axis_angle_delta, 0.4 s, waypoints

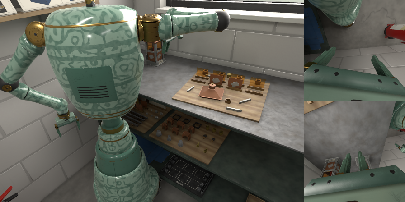R 356 -312 1072, 16 23 -96, -82 57 -1, 22. L 131 324 646, 1 1 -100, -56 83 0, 110. Base. Camera -871 -263 1497, 84 4 -54, 1 -100 -6

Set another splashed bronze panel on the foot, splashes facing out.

right position: -5.8 -14.0 -0.5; rotation: -0.36 0.40 0.84 1.0
left position: 0.0 0.0 0.0
base: 0.0 0.0 0.0
